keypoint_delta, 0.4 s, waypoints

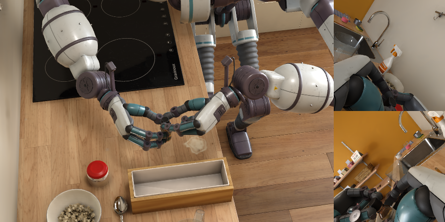R -32 1262 938, 96 23 -14, -14 -1 -99, 24, tips 21 36 153, 30 81 154, 6 82 154. L -15 1222 937, -93 36 13, 13 -1 99, 5, tips 20 -41 152, 24 -77 155, 9 -56 79. Camera 1418, -1 78 62, 100 2 0

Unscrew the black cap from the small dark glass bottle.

R500500499498500486502500515t506535486i499475491m500486495 L499500532493502434506501444t507466487i506537483m500500500
